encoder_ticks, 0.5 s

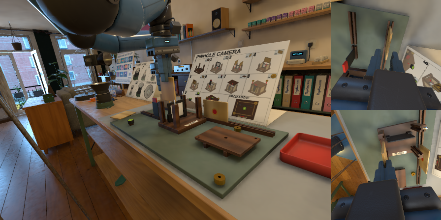R joints -35 20 91 0 -111 -55, 467 52 193, 1 0 -100, 100 -1 1, 4. L joints 5 29 65 0 -94 84, 603 263 124, 0 0 -100, 100 -1 0, 24. Torso joints 821. Base. Camera 147 -376 240, 55 78 -28, 79 -60 -11
1653,2277,3082,2044,787,1422,4,2106,2373,2789,2047,980,3004,24,821,0,0,2048

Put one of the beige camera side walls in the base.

1645,2277,3078,2047,789,1431,0,2119,2387,2762,2048,992,3009,24,821,0,0,2048
